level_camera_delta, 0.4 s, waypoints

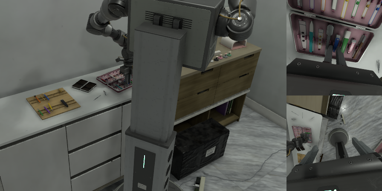R 312 556 1660, 0 100 0, 91 0 -41, 110. L -37 1037 1764, 0 100 0, 72 0 70, 13. Base. Camera 1828, 3 54 84, 100 -6 0

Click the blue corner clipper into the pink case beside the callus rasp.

R500500500 L499489501500500500500 B500500500
